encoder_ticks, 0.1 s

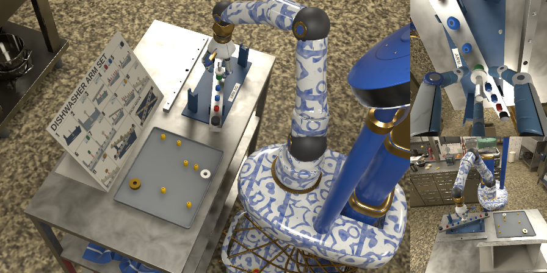R joints 66 25 38 104 -17 58 18, 418 -253 105, 0 1 -100, 78 -62 0, 41, tips 0 -29 147, 24 14 146, -25 14 147. Torso joints 525. Base. Camera 82 837 1360, 18 -53 -83, -93 -37 3
2799,2327,2485,3229,1851,2707,2248,41,0,-29,147,24,14,146,-25,14,147,525,0,0,2048

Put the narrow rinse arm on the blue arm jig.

2799,2323,2487,3223,1855,2716,2247,42,0,-29,147,25,14,147,-25,14,147,525,0,0,2048
